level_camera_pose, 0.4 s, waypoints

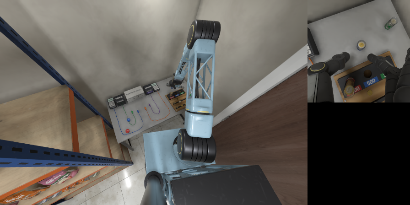R 226 921 800, 4 87 50, 100 -4 0, 45, tips 0 -35 176, 30 119 162, 0 33 178, -30 119 162. Base. Camera 1826, 0 85 52, 100 0 0
R556730450504587550600496500045t500500500i500500500m500500500r500500500 B500500500

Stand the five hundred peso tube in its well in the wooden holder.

R559733460500587550600497506045i500505495r500505495
